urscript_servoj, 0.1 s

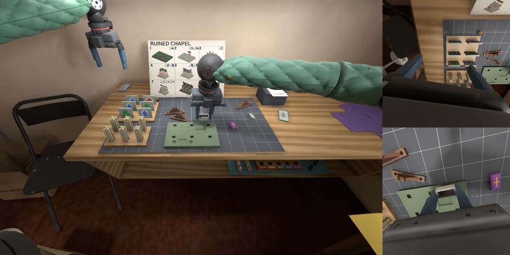R joints 94 23 -91 109 -91 85 -110, 682 89 67, 8 6 -99, 28 -96 -4, 43. L joints 121 67 -108 100 103 -98 32, 733 498 229, 0 0 -100, 0 -100 0, 110. Torso joints 514. Camera 145 23 462, 74 17 -65, 22 -98 0
servoj([1.6485, 0.4075, -1.5875, 1.9022, -1.5830, 1.4868, -1.9260]) # right
rq_move(155) # right
servoj([2.1147, 1.1662, -1.8824, 1.7423, 1.8033, -1.7184, 0.5609]) # left
rq_move(0) # left
set_torso([0.514])

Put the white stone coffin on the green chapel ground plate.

servoj([1.6567, 0.4207, -1.5973, 2.0018, -1.5926, 1.4645, -1.8027]) # right
rq_move(178) # right
servoj([2.1147, 1.1654, -1.8824, 1.7410, 1.8032, -1.7189, 0.5602]) # left
